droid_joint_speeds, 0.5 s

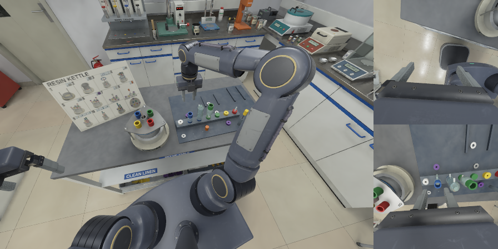R joints 0 22 12 86 -24 77 27, 478 -215 212, 0 1 -100, -16 -99 -1, 42. L joints -22 -19 -20 106 -26 93 2, 271 340 286, 0 0 -100, 0 -100 0, 110. Torso joints 486. Base. Head -22 55. Camera 39 -27 659, 53 -22 -82, -37 -93 0

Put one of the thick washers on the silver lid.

[0.44, -0.02, -0.16, -0.05, 0.05, -0.14, -0.61, 0.62, 0.00, 0.00, 0.00, 0.00, 0.00, 0.00, 0.00, 0.00, 0.000, 0.000, 0.000, 0.000, 0.00, 0.00]
